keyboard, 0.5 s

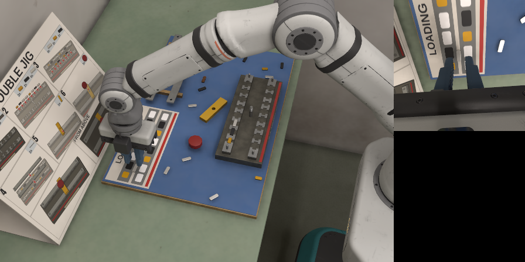R -171 939 690, 0 100 1, 96 0 -27, 18. Camera 991, -2 77 63, 100 3 0

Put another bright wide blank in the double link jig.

> a1 f21
